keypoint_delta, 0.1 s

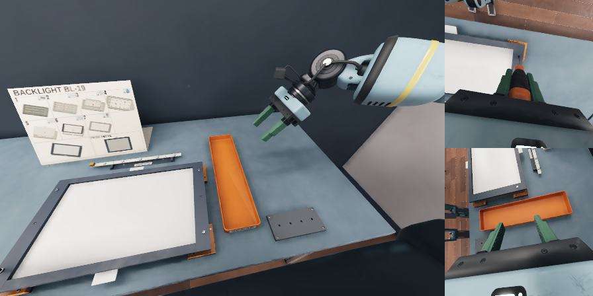R 119 277 361, -64 76 -11, -18 -1 98, 62. L -508 299 46, -1 100 1, -100 -1 -9, 29. Base. Head -10 45. Camera 492, 0 70 71, 100 0 0

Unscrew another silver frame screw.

R500500500 L499503500530500501472499500 B500500500
